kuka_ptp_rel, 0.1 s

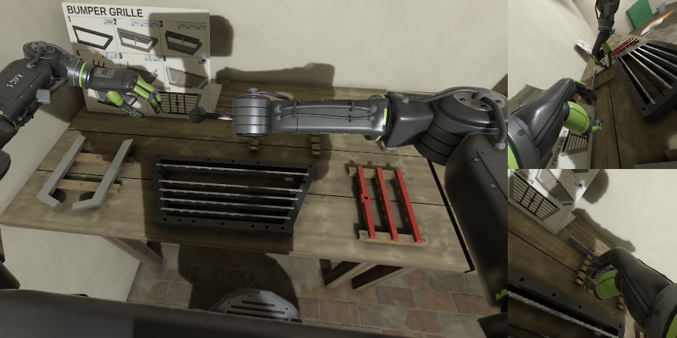R joints 84 9 -96 97 39 -83 93, 513 63 92, 12 1 -99, 99 2 12, 12, tips 15 33 124, 24 60 126, 6 60 126, -10 40 66, -21 39 60. L joints 68 50 -63 45 -45 88 88, 548 339 118, 6 -42 -91, -15 89 -42, 39, tips 15 -20 124, 24 -74 125, 7 -74 125, -10 -40 66, -22 -39 59. Torso joints 446. Base. Head 6 55. Camera 96 10 544, 57 6 -82, 11 -99 0

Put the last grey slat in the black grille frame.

R: PTP_REL {A1 0.23, A2 1.25, A3 -0.36, A4 -2.42, A5 -0.20, A6 2.84, A7 -1.84}
R: GRIP(11.6)
L: PTP_REL {A1 0.07, A2 0.06, A3 0.01, A4 0.10, A5 0.00, A6 0.02, A7 0.11}
SET_torso({t1 -0.9})
